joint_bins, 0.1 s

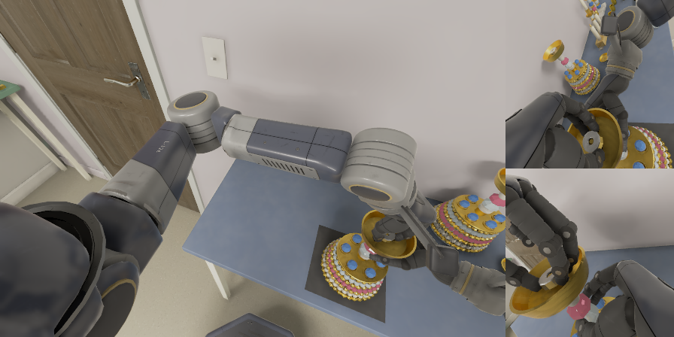R joints 94 68 -114 107 139 -43 -16, 369 -152 148, -24 88 -41, 97 26 0, 22, tips 15 28 124, 24 64 125, 6 67 125, -10 43 56, -22 42 51. L joints 2 87 -78 102 64 -76 43, 362 -147 227, 0 1 -100, -55 83 1, 24, tips 17 -28 124, 24 -65 125, 6 -68 125, -10 -40 64, -21 -39 58. Torso joints 590. Base. Camera 105 26 628, 60 23 -76, 36 -93 0

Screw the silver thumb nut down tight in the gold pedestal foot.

128 128 128 128 128 128 128 19 128 128 128 128 128 128 128 128 128 128 128 128 128 128 128 130 123 133 117 152 133 75 23 128 128 128 128 128 128 128 128 128 128 128 127 128 128 128 128 128 128 128
